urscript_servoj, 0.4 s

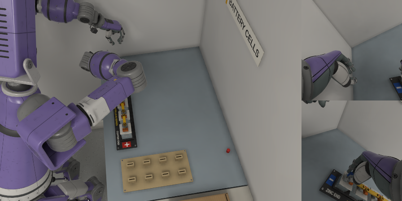R joints 112 7 -111 99 -123 98 -41, 472 8 120, 1 -1 -100, 75 -66 1, 6, tips 15 37 125, 25 57 126, 6 59 125, -10 42 57. L joints 131 42 -114 96 79 -44 37, 594 123 243, 0 0 -100, -91 42 0, 18, tips 15 -30 124, 23 -63 125, 6 -63 126, -10 -40 66. Torso joints 441. Base. Camera -60 -689 1179, 42 39 -82, 64 -77 -4
servoj([1.9482, 0.1181, -1.9344, 1.7345, -2.1398, 1.7093, -0.7158]) # right
rq_move(238) # right
set_thumb([0.015, 0.037, 0.125]) # right
set_index([0.025, 0.057, 0.126]) # right
set_middle([0.006, 0.059, 0.125]) # right
set_ring([-0.010, 0.042, 0.057]) # right
servoj([2.2853, 0.7266, -1.9911, 1.6775, 1.3776, -0.7646, 0.6468]) # left
rq_move(207) # left
set_thumb([0.015, -0.030, 0.124]) # left
set_index([0.023, -0.063, 0.125]) # left
set_middle([0.006, -0.063, 0.126]) # left
set_ring([-0.010, -0.040, 0.066]) # left
set_torso([0.441])
set_base([0.000, 0.000, 0.0000])

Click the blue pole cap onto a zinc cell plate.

servoj([1.9353, 0.1141, -1.9446, 1.7229, -2.1512, 1.6985, -0.7134]) # right
rq_move(255) # right
set_thumb([0.016, 0.044, 0.122]) # right
set_index([0.023, 0.053, 0.124]) # right
set_middle([0.006, 0.055, 0.123]) # right
set_base([0.000, 0.000, 0.0002])
